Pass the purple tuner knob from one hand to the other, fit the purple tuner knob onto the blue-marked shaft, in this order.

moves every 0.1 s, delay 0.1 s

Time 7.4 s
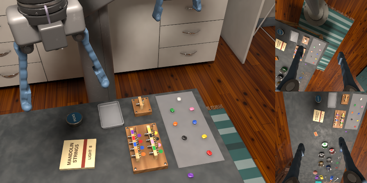C544 R469589337500600500591500541124e504553407 L530602436500600500591500541124e571540509

hold
Re500492503
Re499479509
Re497466514
Re494457517
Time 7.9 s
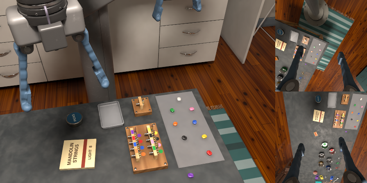C544 R469589337500600500591500541124e503549409 L530602436500600500591500541124e571541509

Re490452518
Re486450517
Re482449516
Re478449515
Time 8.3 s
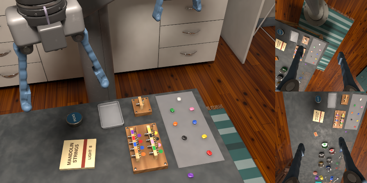C544 R469589337500600500591500541124e500533414 L530602436500600500591500541124e571541509

Re473449513
Re469449511
R502501500499498500460e467454509
R508506501499492500460e476468507
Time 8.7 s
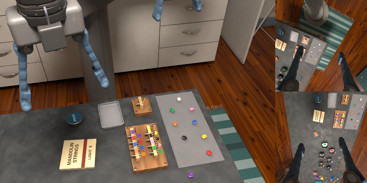C544 R469589337500600500591500541124e491518417 L530602436500600500591500541124e571541509

R517514502500484500460e489484506
R530526504500477500500e503500505
R541537505500473500460e512510505
R551546506500471500460e518517505
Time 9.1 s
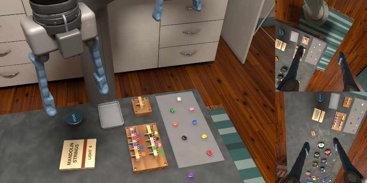C544 R476595338500600500581500559084e489515419 L530602436500600500591500541124e571541509

R556551507500470500460e520522504
R559555507500471500460e521525503
R559557507500471500460
R558558507499473499500
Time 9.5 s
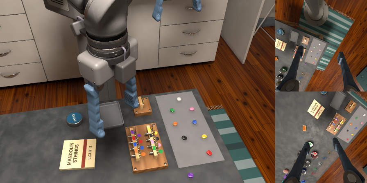C544 R494612340499600501558500581079e495522420 L530602436500600500591500541124e571540509

R558558507499473499460
R557559508499474499465e518533496
R556560508500475499500
R555562507500475499500
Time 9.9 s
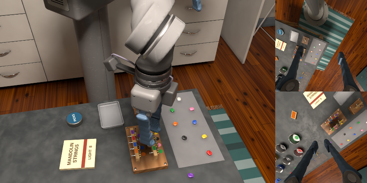C544 R512630342499600500533500594020e501533419 L530602436500600500591500541124e571540509

R553563507500476499500
R552564506500477499500
R548565506499479499500e511547488
R542564505499482499500
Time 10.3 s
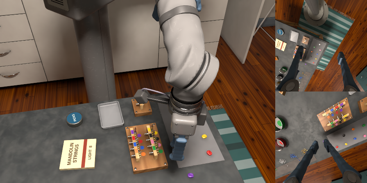C544 R528650345499600501508499600020e506548415 L530602436500600500591500541124e571540509

R535560504499486499500
R525552503499491499500
R516542501
R507527500
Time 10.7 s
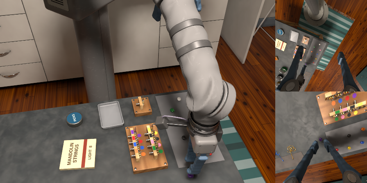C544 R537668346499600500495500600020e508561412 L530602436500600500591500541124e571540509

R503514499
R501505499500500499500
hold
hold
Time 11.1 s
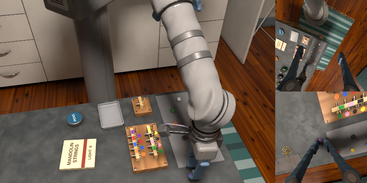C544 R538671346500600500495500600020e508564411 L530602436500600500591500541124e571540509

hold
R501507499500503500500
R503513497500505500500
R503517497
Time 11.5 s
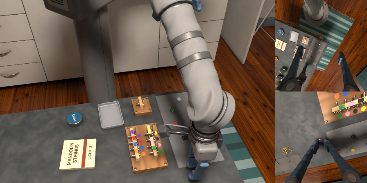C544 R538673346500600500497500600020e508566411 L530602436500600500591500541124e571540509

R502515497
R500512499
R500508499
hold
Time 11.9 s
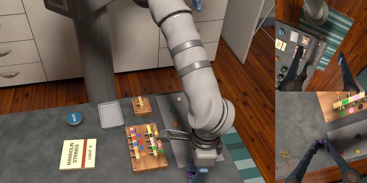C544 R539676345500600500499500600020e507569410 L530602436500600500591500541124e571540509

hold
R500505500500500500490
R500505500500500500490
R500505500500500500490
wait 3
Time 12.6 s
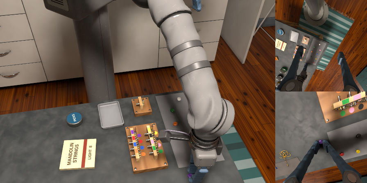C544 R539677345500600500499500600012e507569410 L530602436500600500591500541124e571540509

hold
R500502500
R500501500
R500499500
R500497500
R500495500
R500493501
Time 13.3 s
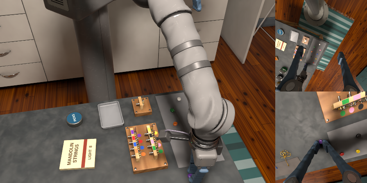C544 R539676345500600500499500600011e508569410 L530602436500600500591500541124e571540509

hold
hold
hold
hold
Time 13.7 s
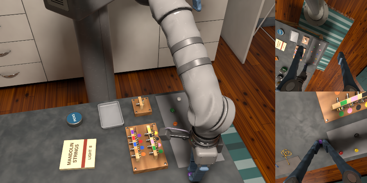C544 R539675345500600500499500600011e508568410 L530602436500600500591500541124e571540509

R499489502 L500501498498496501460
R497478504501503500500 L501502495495492502460
R494467511505514497500 L502504489492487503460
R490463517511528494500 L503507483489482505500
R487463523517540492500 L504511476487479507460
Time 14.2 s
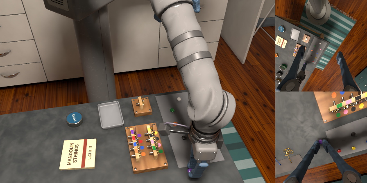C544 R538668347502600502506498600011e508561413 L530602434498600495587504549092e573544511

R485466527522548492500e489464492 L504514470485476509460
R484470529526551494500e487470488 L505516466485475510460
R484473530529552496500e490481489 L505518463485475511460
R483476530532551499500e492490489 L504519461486476512460
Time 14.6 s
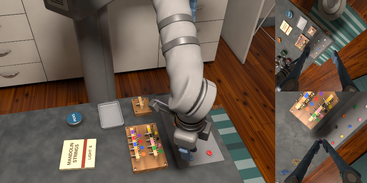C544 R533658355516597520552475582010e505551411 L532606425493597478571520568058e577555512

R483477529534551501500e491493486 L503520461486477512475
R484479529536549504500 L501521461487478513500
R484481529538547506500e492502483 L500522462487479513500
R484482528540545509500e492506482 L498523462488480514500
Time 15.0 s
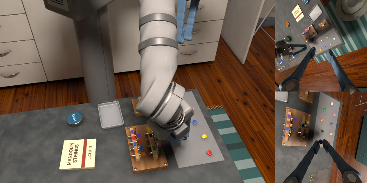C544 R528651364531586540584455531011e503549407 L533613413487592462548539579021e578568511

R483484528542543511500e494513483 L497524463489481514500
R484485527544540514500e494516482 L495525464490482514500
R483486527546537516500e495522483 L493526466490484513500
R485487525547534518500 L491527467491485512500
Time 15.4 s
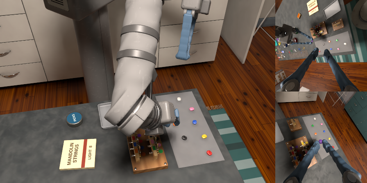C544 R523645373545569557590466471011e501553403 L532620401483585450525553581020e577582509

R485489524548532519500 L489528469491487512500
R486490523549528521500 L486529471493489511500
R486492522550525522500 L484530474494491510500
R488494519548520522500 L482528478496494507500e484534489
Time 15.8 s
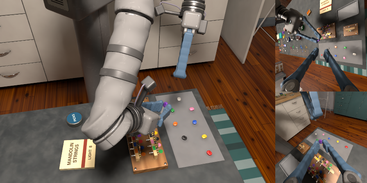C544 R518642381555547570575510435010e498558396 L528629392480578440506562578020e573595506

R489496515545516521500 L481527482
R493499511538512518500 L483522487498498501500
R495500507530508514500 L486518491
R497501504519505509500 L490511495
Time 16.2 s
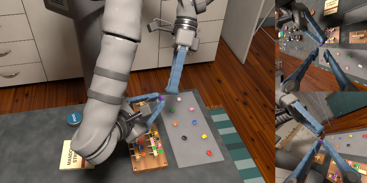C544 R515641385560524576556555438010e492563388 L523637386479575437500564577020e569602502

R499501502510502505500
R500500501504501502500
hold
hold
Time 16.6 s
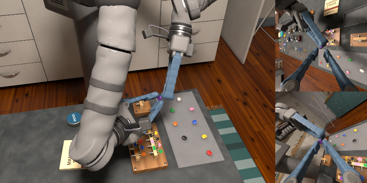C544 R515641386561518577550566445010e491564386 L521639385480575437500565576020e568603502

hold
L498501499
L495502498
L493503497
L492503497
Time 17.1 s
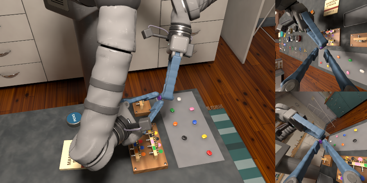C544 R514641386561518577550566445010e491564386 L520640385480575437500565576020e568603501

L493503497
L495502498
hold
L499501500
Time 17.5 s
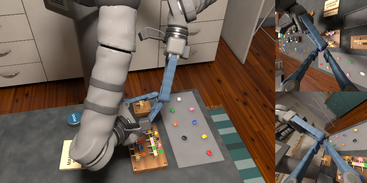C544 R514641386561518577550566444010e491564386 L518640384480575437500565576020e567604500

hold
L500501500500500500480
L500500500
hold
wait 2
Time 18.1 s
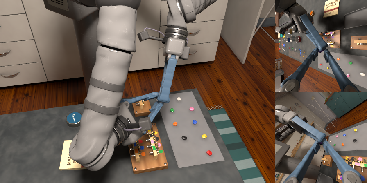C544 R515641386561518577550566444011e491564386 L518641384480575437500565576012e567604500

hold
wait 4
R500500500500500500507
hold
hold
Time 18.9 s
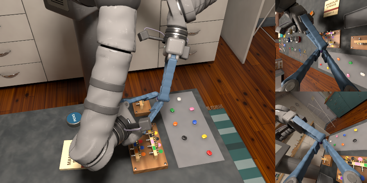C544 R514641386561518577550566445011e491564386 L518641384480575437500565576006e567604500

hold
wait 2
R499501499
R497502499
R493504497
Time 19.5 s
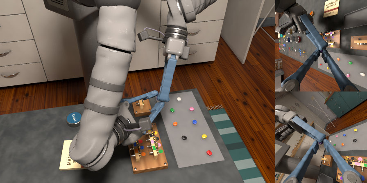C544 R514641386561518577550566445019e490564386 L518641384480575437500565576006e567604500

R487506495
R480506491499500501500 L500498500501496502500
R473506486496500503500 L498495499503489506500
R466503480493500505500 L495493498505479512500
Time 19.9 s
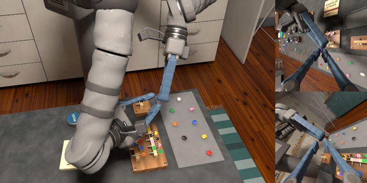C544 R510643384561519577550566444019e488565383 L518640384480575437498564577006e566604500

R457499474490500508500e487488490 L491493497506468518500
R449495468488500510500e484483489 L487496495507459523500e485508484
R443491464486500511500 L482500493507452527500e485498479
R440488461485500512500 L479504491506447529500e486487475
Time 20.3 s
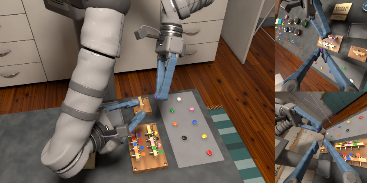C544 R497642376559532574545564437019e483561380 L515639383487576436460555574006e563605495

R438487460485499512500 L476508489504445531500e485479472
R439486461485499512500 L474513488502444531500e482479470
R442486463485499512500 L473519487500444532500e477481468
R450487467486500512500 L473527487499447530500e473487468
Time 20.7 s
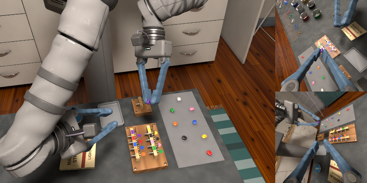C544 R478638364553551568537558427019e478556377 L508641380500577436412530537006e557599486

R460489473486500511500 L474534487497451527500e470491470
R472492481489500509500 L479539488497462521500e473495475
R484496489 L484540491e479499483
L491533495499489507500e487502491
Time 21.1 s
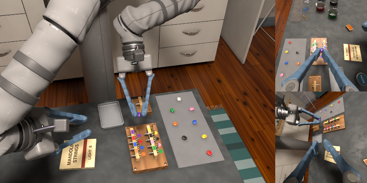C544 R465635355547566559531550419019e478554377 L500652375510577437401504488006e549597478

L495521498
hold
hold
L500501500500500500500
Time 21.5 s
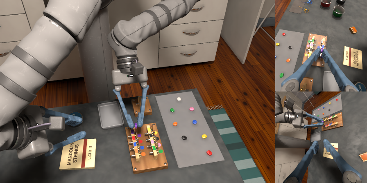C544 R464635355546567558530550419019e478554377 L498659374511577437402500483006e547598477

hold
hold
L501501496498498500500e498495497
L502503491496496501500e496491494
L503504485495495501500e493488491
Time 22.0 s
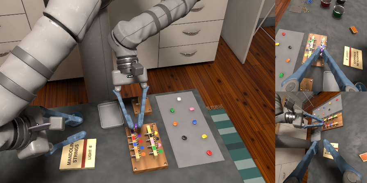C544 R464635355546567558530550419019e478554377 L498659374512576436402500482006e547597476

L504505481494495501500e491490490
L503506482e490495492
L502507485497498501500
L502506490
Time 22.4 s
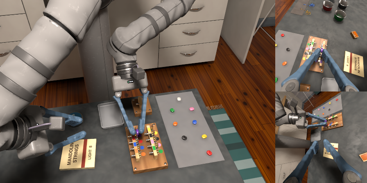C544 R464635355546567558530550419019e478554377 L499661369514573433403498477006e544595473

L501506494
hold
L500502499
hold
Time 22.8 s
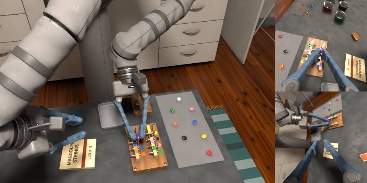C544 R464635355546567558530550419019e478554377 L500662367514572432403497476006e543596473

hold
L500501500
L500502500
L500503500
L500503500
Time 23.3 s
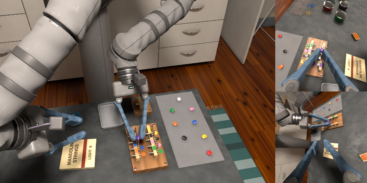C544 R464635355546567558530550419019e478554377 L500663367514572432403497476006e543596473

L500504500
hold
L501504500
hold
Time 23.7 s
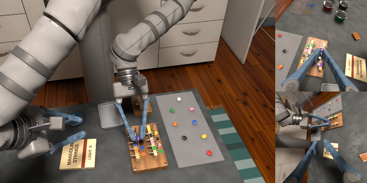C544 R464635355546567558530550419019e478554377 L500663367514572432403497476006e543597473

hold
L501502500504500500500
L501502500507500501500
L501502501509499501500
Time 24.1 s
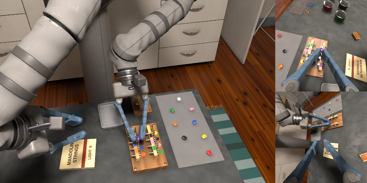C544 R464635355546567558530550419019e478554377 L500663367514574434403497477006e542596473

L500502501509499502500
L500503501508499501500
L500504501506500501500
L500506501505500501500
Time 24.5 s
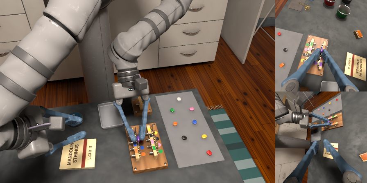C544 R464635355546567558530550419019e478554377 L500664367513580441403498476006e540594471

L500507501504500501500
L500508501
L501509501503500500500
hold
